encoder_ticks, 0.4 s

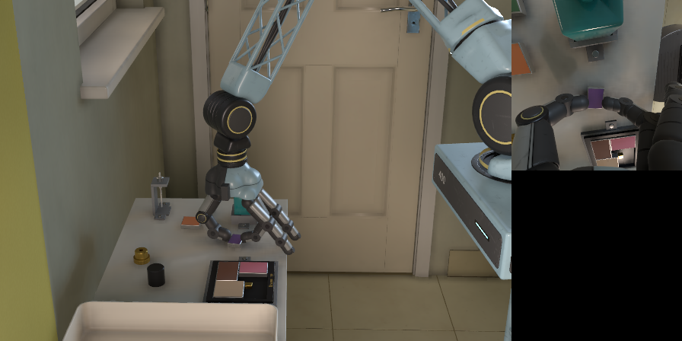R joints 59 49 40 121 -59 35 -135, 541 -233 10, -3 1 -100, -94 33 3, 20, tips 0 -25 158, 30 117 163, 0 18 160, -30 117 163. Torso joints 479. Camera 617 1187 796, -8 -91 -40, -100 9 -1
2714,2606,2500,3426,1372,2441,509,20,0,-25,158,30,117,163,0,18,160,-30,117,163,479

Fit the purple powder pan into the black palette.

2723,2591,2516,3431,1390,2452,499,5,0,-23,157,30,109,169,0,14,158,-30,111,168,479
